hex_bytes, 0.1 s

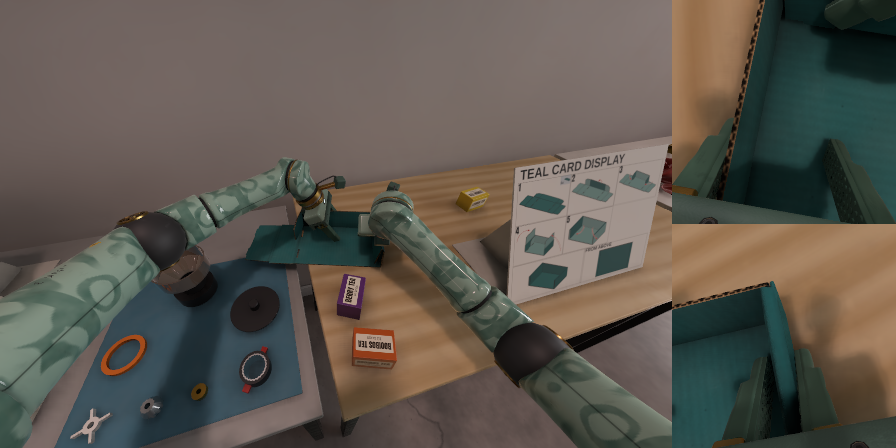R 112 443 440, 5 81 59, 100 -1 -7, 18. L 1 454 472, 49 87 8, -7 13 -99, 62. Base. Head 9 43. Camera 476, 0 68 73, 100 0 0

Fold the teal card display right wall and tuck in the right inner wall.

80881F7F37FB7F07F3EB48008008008008008006F0800800800800800
